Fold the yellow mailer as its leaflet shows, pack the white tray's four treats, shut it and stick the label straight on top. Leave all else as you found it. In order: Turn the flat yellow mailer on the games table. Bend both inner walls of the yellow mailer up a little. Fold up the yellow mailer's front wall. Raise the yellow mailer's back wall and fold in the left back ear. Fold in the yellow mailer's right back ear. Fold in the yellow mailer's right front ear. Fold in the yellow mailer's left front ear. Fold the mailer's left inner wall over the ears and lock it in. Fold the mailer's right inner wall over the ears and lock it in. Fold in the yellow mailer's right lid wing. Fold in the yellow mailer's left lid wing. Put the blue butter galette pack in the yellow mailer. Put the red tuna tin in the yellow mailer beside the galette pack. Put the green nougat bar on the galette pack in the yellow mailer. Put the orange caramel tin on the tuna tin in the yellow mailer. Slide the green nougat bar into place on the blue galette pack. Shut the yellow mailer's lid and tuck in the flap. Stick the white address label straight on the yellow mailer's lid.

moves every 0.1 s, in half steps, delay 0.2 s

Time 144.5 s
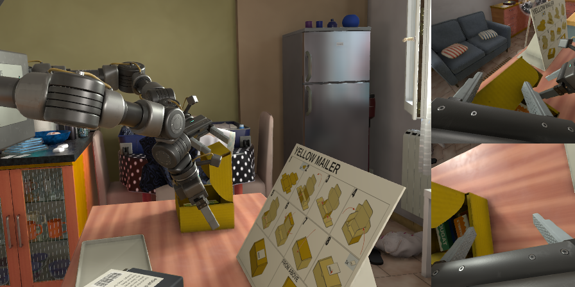C509 R493590526539588528521521405110e433508458 L501551566566552446430519431076e424494654

L485526490507498531500
L468532482511498519500
L456538478513500506500
L452544478515500498500e507494477
L454556481517498494500e506500475
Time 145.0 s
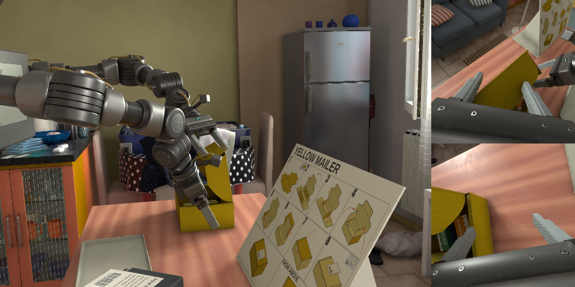C509 R493590526539588528521521405110e433508458 L496556565553569451428506431076e426491648

L458558485521496492500e508506467
L465562489524496493500
L473558491525494492500
L481550493524492493500
L487544494522492494500
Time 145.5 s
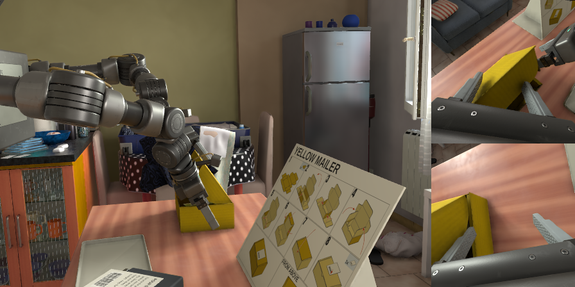C509 R493590526539588528521521405110e433509458 L483569561559574467431524432076e428491640

L495536496518494499497
L502528499514496503508
L506520499
L509514499501498502510
hold
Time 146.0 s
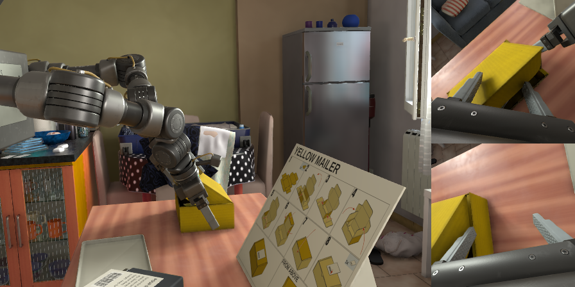C509 R493590526539587528521521405110e433509459 L480575561561577481435535433075e429492629

L507508500498500501490
L506506499
hold
hold
hold
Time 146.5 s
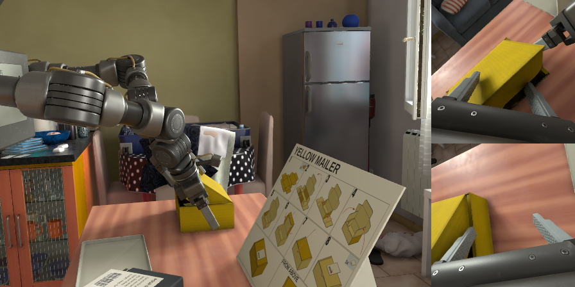C509 R493590526539588528521521405110e433509458 L480575561561577481435535432078e429493629

L501512495500502500500
L497518495
L495522496
L497522495498502501500
L500524496
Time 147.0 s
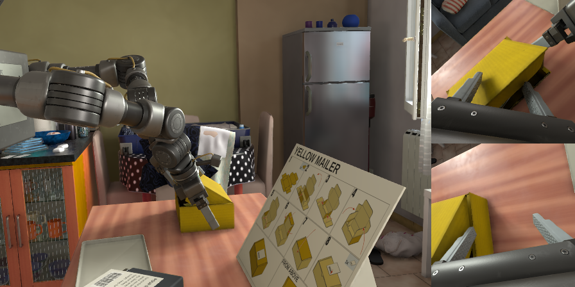C509 R493590526539588528521521405110e433509458 L480577561561577481435535433078e429494629

L500522493
L496516486e503504489
L488510477
L480508475497502502497
L475512482
